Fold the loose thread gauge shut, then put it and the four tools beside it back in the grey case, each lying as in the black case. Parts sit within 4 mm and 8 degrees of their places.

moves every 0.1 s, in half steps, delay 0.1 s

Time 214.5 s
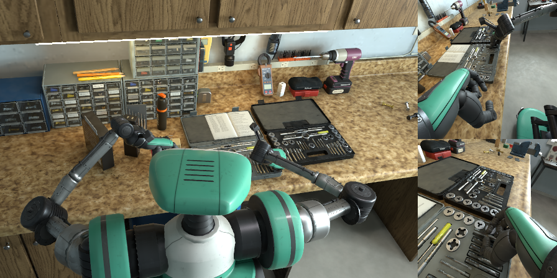C541 R580766518487590541595499531001t518534606i518556608m507544566r490542559l479540554e628723438 L491735472532589468429500430012t518472606i517434608m506456574r490460566l479461559e407735419

Ri501497498m500500499r500500499
Rl500500499
hold
Rt500501499
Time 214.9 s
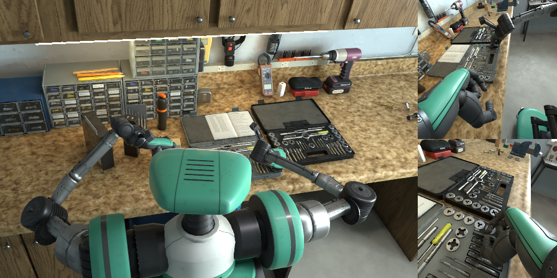C541 R580766518487590541595499531001t518534606i519557608m507544566r490542558l478541553e628723438 L491735473532589468429500430012t518472606i517434608m506456574r490460566l479461559e407735419

Ri500499500
Rt500499500i500501500
hold
Rt500498501i500502500
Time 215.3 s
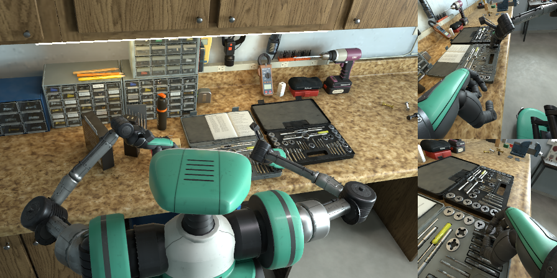C541 R580766518487590541595499531002t518534606i519557608m507544566r490542558l478541553e628722438 L491735473532589468429500430012t518472606i517434608m506456574r490460566l479461559e407735419

Rt500495500i499506500m500500502r500500502l500500502
Rt500496500i499506500m500500505r500500503
Rt500498500m500500506r500500504
Rm500500506r500500503l500500502
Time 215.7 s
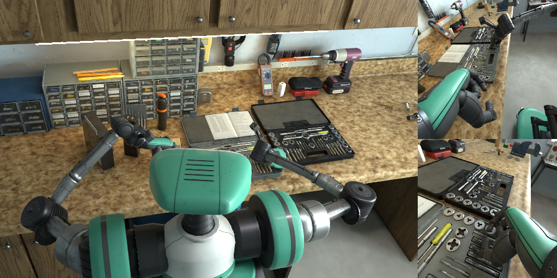C541 R580766518487590541595499531009t518529606i518563608m507544569r490541561l478541555e628722438 L491735473532589468429500430012t518472606i517434608m506456574r490460566l479461559e407735419

R501494499
R501486499r500500502
R500472500l500500502
R499462499r500500502
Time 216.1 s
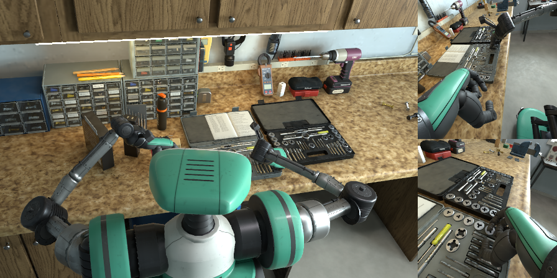C541 R581764518487590541595499531009t518530606i518564608m507544574r490541564l478541556e629722438 L491735473532589468429500430012t518472606i517434608m506456574r490460566l479461559e407735419

R499470499
R500486500m500500501r500499502l501499502
R500498500
Rl501499501
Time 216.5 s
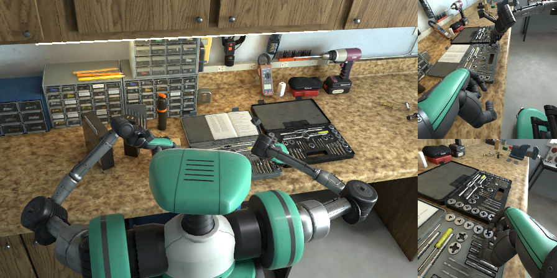C541 R580759518487590541595499531009t518530606i518564608m507544574r490540566l479539559e629721438 L491735473532589468429500430012t518472606i517434608m506456574r490460566l479461559e407735419

hold
R501496499t499496500i499504499
R506492497t499491500i499510499
R514478492t498486502i498515501
R530454485t497487508i498514507
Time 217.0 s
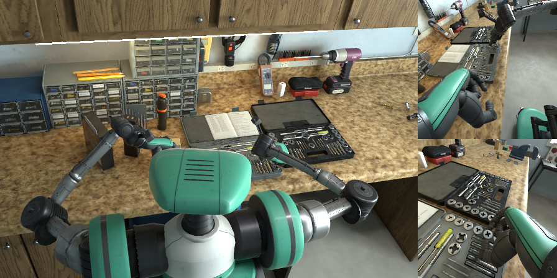C541 R581758518487590541595500531019t517523606i517571607m507544574r490540566l479539559e629720437 L491735473532589468429500430012t518472606i517434608m506456574r490460566l479461559e407735419

R544430477t498489508i499509507
R553416471t498493506i499506506
R558410465
R563404464
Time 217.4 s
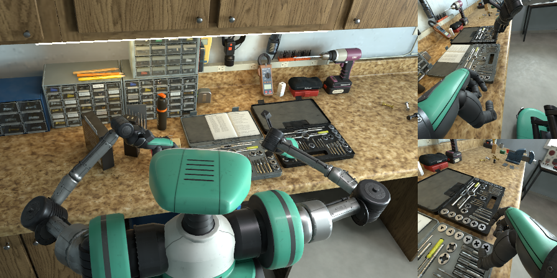C541 R590744513487590541595499531039t514510615i515584616m507544574r490540566l479539559e635708426 L491735473532589468429500430012t518472606i517434608m506456574r490460566l479461559e407735419

R564402463t501500500
R560408464
R549424470e505468442
R529454481e502486467
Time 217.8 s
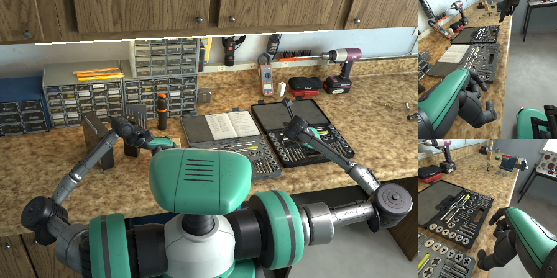C541 R602726506487590541595499531040t515510615i515585616m507544574r490540566l479539559e637697411 L491735473532589468429500430012t518472606i517434608m506456574r490460566l479461559e407735419

R513478493e502498487
R504494499e500500497
hold
hold
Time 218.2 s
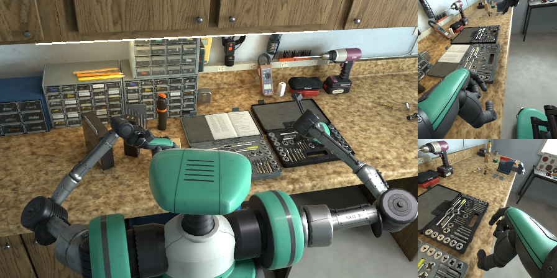C541 R605722504487590541595499531040t515510615i515585616m507544574r490540566l479539559e637697410 L491735473532589468429500430012t518472606i517434608m506456574r490460566l479461559e407736419

hold
hold
hold
hold
